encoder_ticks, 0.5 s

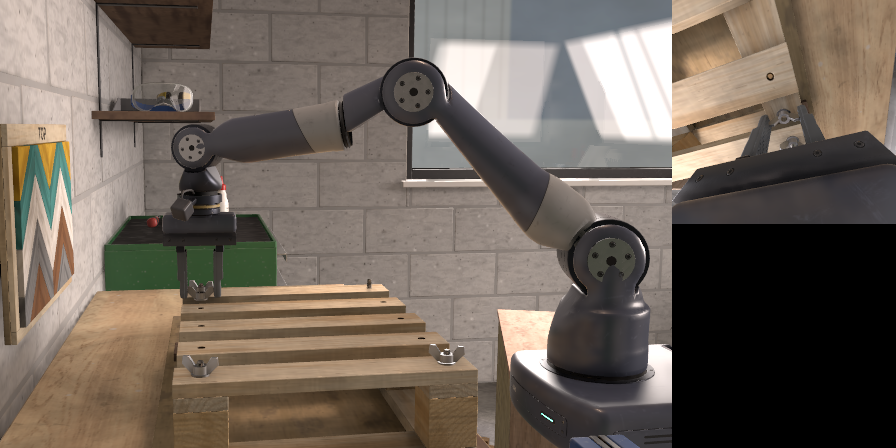R joints 16 55 44 0 81 -106, 647 -164 149, 0 -1 -100, 100 0 0, 40. Torso joints 545. Base. Camera 634 1034 403, -16 -98 -13, -99 17 1
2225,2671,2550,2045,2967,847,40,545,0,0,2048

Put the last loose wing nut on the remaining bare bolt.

2276,2581,2656,2046,2952,796,28,545,0,0,2048
